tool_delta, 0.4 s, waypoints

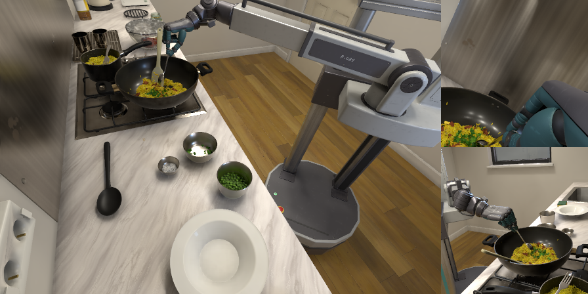R -173 385 839, -31 88 -36, -83 -44 -34, 0, tips 16 43 122, 17 54 121, 7 33 71, -8 29 64, -17 31 56. Camera 584, 5 74 67, 100 -6 0

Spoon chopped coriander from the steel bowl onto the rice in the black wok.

R505506488505511545500t506527485i503480491m500500499r500500499l501500501
